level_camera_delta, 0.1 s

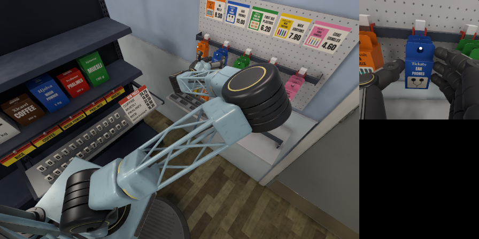R 175 526 817, 70 10 71, 72 -4 -70, 53, tips 0 -39 176, 30 36 178, 0 37 178, -30 36 178. Base. Camera 835, -3 78 62, 100 4 0

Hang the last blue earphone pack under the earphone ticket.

R501504500500500500499i500500500r500499499 B500500500
